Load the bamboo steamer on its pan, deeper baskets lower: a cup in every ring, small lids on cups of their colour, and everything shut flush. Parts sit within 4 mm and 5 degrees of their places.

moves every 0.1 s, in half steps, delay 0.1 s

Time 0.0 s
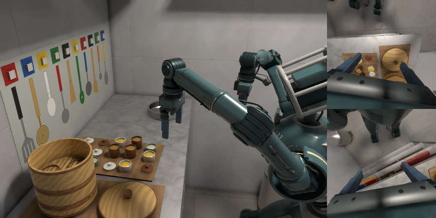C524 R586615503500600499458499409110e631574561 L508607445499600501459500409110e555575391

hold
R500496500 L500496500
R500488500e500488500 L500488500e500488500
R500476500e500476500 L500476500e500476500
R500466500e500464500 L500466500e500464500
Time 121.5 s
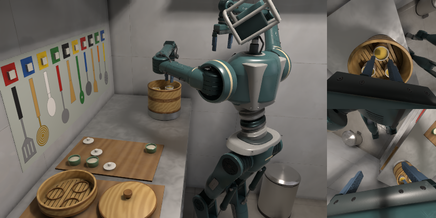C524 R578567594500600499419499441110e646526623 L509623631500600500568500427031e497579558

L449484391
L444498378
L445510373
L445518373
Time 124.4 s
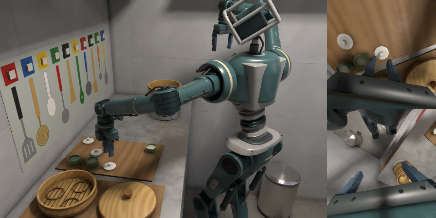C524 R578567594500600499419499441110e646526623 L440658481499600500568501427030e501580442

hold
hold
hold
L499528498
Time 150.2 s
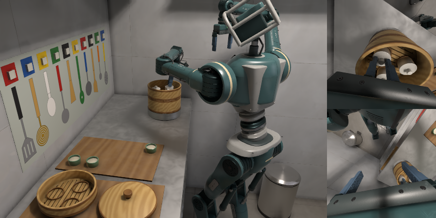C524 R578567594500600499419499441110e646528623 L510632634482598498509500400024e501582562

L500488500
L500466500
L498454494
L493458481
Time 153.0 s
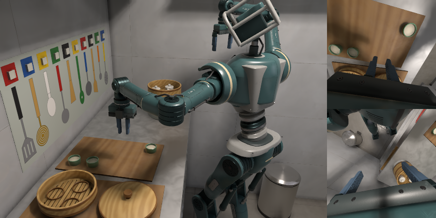C524 R578567593500600499419499441110e646528623 L455640490500600496599500484024e507587438

L452534375503464501500
L452534375503468501500e514506492
L452536377503474501500e506512498
L452536381503478501500e491512505
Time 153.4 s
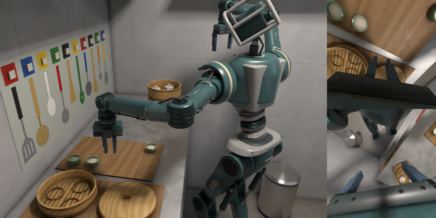C524 R578567594500600499419499441110e646527623 L445647464500600499600500509024e513587434

L459530400500484500500
L468520429498490501500
L480510459499494503500
L490504485
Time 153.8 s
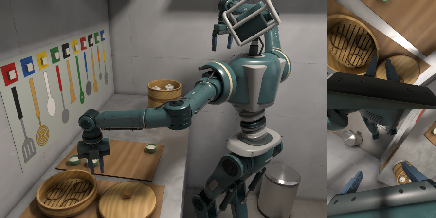C524 R578567593500600499419499441110e646527623 L437653442501600500598499522024e511589436

hold
L499500503
hold
hold
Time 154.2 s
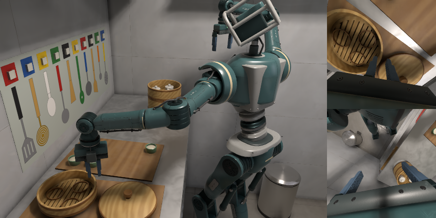C524 R578567594500600499419499441110e646527623 L435654440500600500597500523024e510589436

L498518501
L498538501499500498500
L496554501
L496558501e485516510
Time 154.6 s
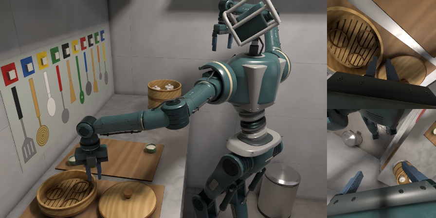C524 R578567594500600499419499441110e646527623 L435659440500600500597500523024e509589437

L498552501
L500538500500502500476
L502520499
L500508500
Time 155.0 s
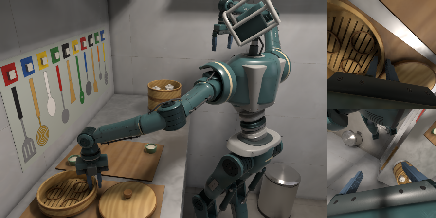C524 R578567594500600499419499441110e646528623 L435669440501600499598499522018e506592439

L500502500
hold
hold
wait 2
L500478500
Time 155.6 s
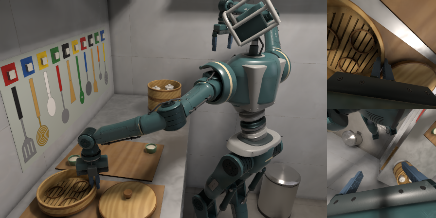C524 R578567594500600499419499441110e646528623 L434669440500600499597500522008e506592439

L500450500
L499420503
L502404506e516486487
L508408525e523490487
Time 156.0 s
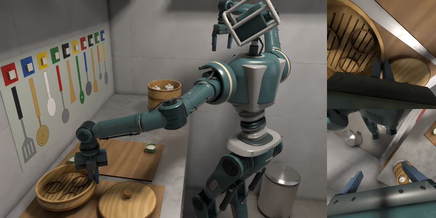C524 R578567593500600499419499441110e646528623 L435660441501600500598499522008e508590438

L517426549501504502500
L527438580501520502500
L537444601500536500500
L542448614500546500500e507496495
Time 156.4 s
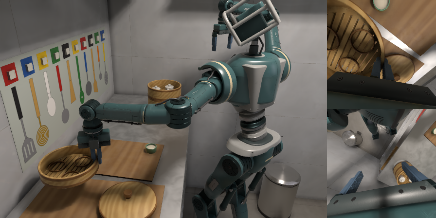C524 R578567593500600499419499441110e646527623 L437645447501600500598499520008e512587435

L544454618502550499500e498500501
L544458620502552499500e488502507
L543458623503552501500e472500517
L544462625503552501500e466500522
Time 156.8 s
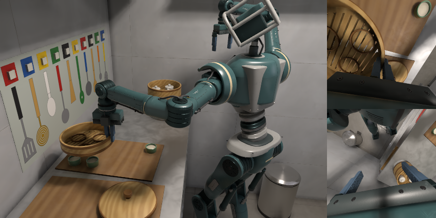C524 R578567594500600499419499441110e646528623 L446635471501600499599499487008e511586435

L546466624502552499500e454498531
L546468624502552499500e448498537
L545470622500550500500
L546470624503550501500
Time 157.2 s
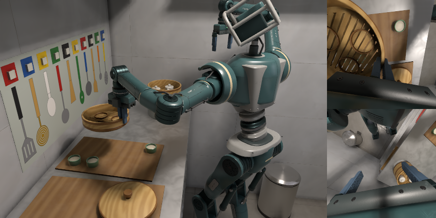C524 R578568594500600499419499441110e646528623 L457626499501600499585499447008e502586442

L546472624502552499500
L546474624502552499500
L546478624502552499500
L545480622503550501500
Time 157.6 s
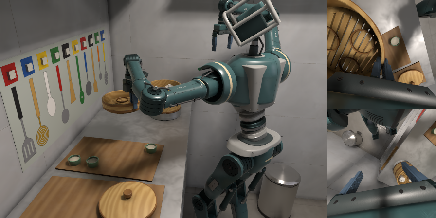C524 R578567593500600499419499441110e646528623 L465621522500600499563499422008e488584456

L546480624503550501500e448484608
L546482624503550501500e454484614
L544484625502550499500e464484617
L546490624502550499500e475482623
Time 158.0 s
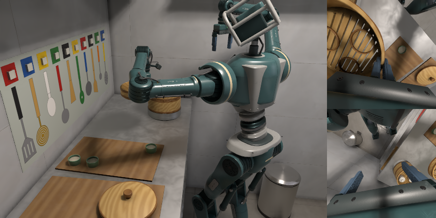C524 R578567593500600499419499441110e646527623 L476616551500600499526499403008e476582479

L546490624503550501500
L543492616504548500500
L540498609502544499500
L538502603502534499500
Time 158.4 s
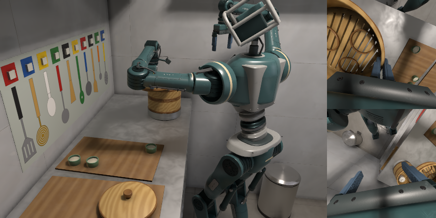C524 R578567594500600499419499441110e646527623 L486615576500600499490499401008e473578505

L536504600502524499500
L529504581503512501500
L522504556503504501500
L511502528
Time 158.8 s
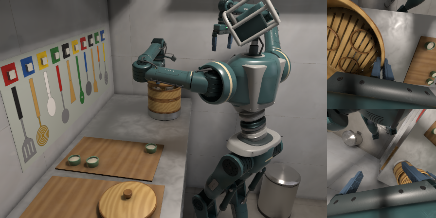C524 R578568594500600499419499441110e646527623 L493615596500600499471499404008e477578526

hold
hold
L499498498502500499500
hold
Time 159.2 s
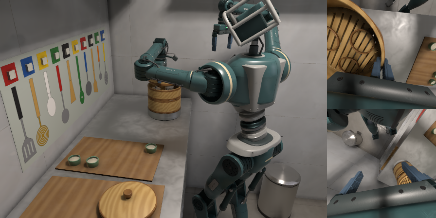C524 R578567594500600499419499441110e646527623 L495616600500600499471499404008e478578529

hold
L495510498504500500500
L492522495
L493526494504500500500
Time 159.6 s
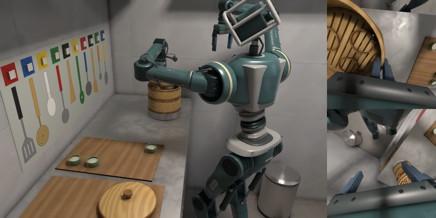C524 R578567594500600499419499441110e646527623 L495616600499600500471500404008e477578528

L497522499
L500518500
L500516500
hold
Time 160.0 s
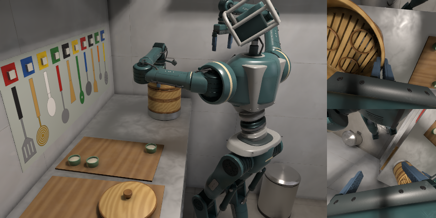C524 R578567594500600499419499441110e646527623 L494622599499600502471501404008e476581526

L500502500
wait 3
L500500500500500500512
hold
hold
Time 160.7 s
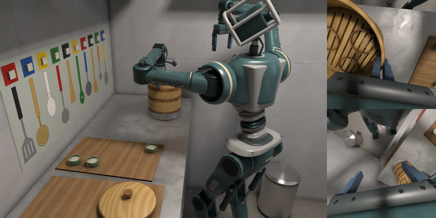C524 R578567594500600499419499441110e646527623 L494623599499600502471501404008e476581526

hold
L500488500
L500462500
L500430496500500500540
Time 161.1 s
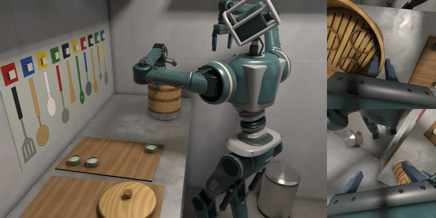C524 R578567594500600499419499441110e646527623 L494622599499600502471501404020e476581526

L499402487500500500540e507434495
L496408467500500500540e504422471
L493442438500500500534e495448442
L491496409e484492414
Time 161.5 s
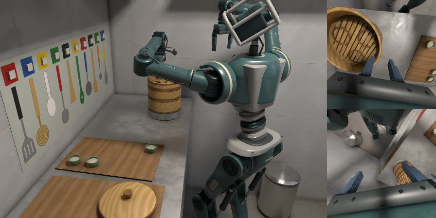C524 R578567594500600499419499441110e646527623 L493605596499600502471501404043e477569524

L489540393
L487568385497500499500
L489582384
L491586388
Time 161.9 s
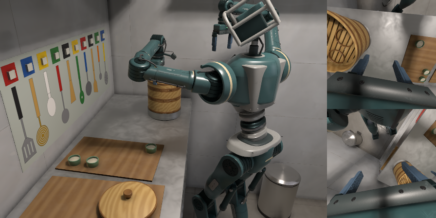C524 R578567594500600499419499441110e646528623 L491610575499600502471501404068e474572503

L490586390
L490586392
L490588392497500499500
L490588390
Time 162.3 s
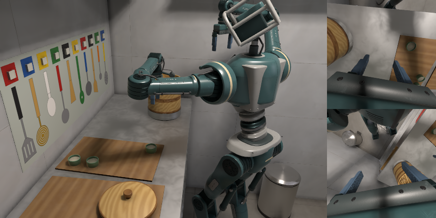C524 R578567594500600499419499441110e646528623 L489628552499600501471501404068e477582477

L490586390
L490582390499500498500
L489580395
L491568409
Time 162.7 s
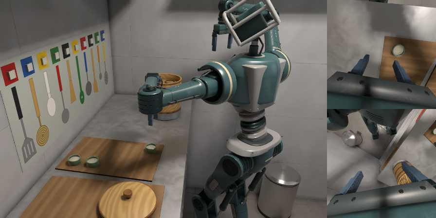C524 R578567593500600499419499441110e646528623 L486647529500600500471500404068e490586454

L493548432
L496528461
L498512484
hold
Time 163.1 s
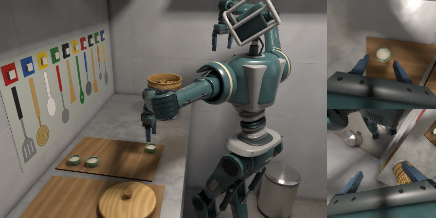C524 R578567593500600499419499441110e646527623 L485657515500600500471500404068e501584443

hold
hold
hold
L499528496
L498556494e488504509
